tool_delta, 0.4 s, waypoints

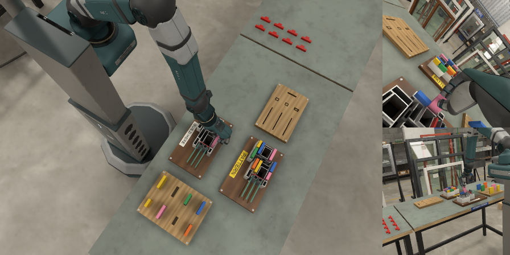R 127 972 305, -5 100 -5, 86 2 -51, 6, tips 15 35 124, 21 56 125, 4 56 125. Base. Camera 1960, 2 94 33, 100 -2 0

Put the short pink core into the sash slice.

R501497501497500500494t501513496i499492497m500494497 B500500500
